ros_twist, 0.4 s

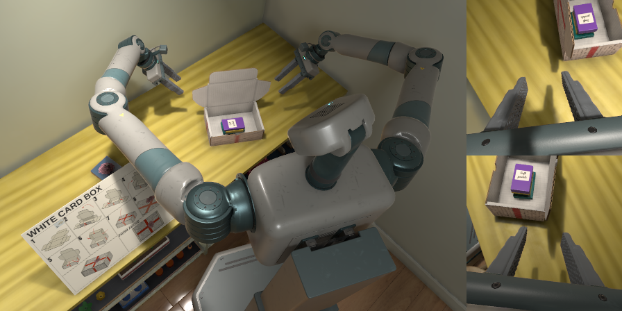R 666 -237 163, 4 57 -82, 99 -11 -2, 56. L 758 159 163, -5 -57 -82, -100 9 0, 56. Base. Camera -229 350 1367, 45 -22 -86, -30 -95 8

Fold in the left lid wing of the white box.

right_twist: {linear: {x: 0.007, y: 0.061, z: 0.002}, angular: {x: 0.03, y: -0.01, z: 0.02}}
right_gripper: {position: 0.040}
left_twist: {linear: {x: 0.000, y: 0.000, z: 0.000}, angular: {x: 0.00, y: 0.00, z: 0.00}}
left_gripper: {position: 0.056}
cmd_vel: {linear: {x: 0.000, y: 0.000}, angular: {z: 0.000}}
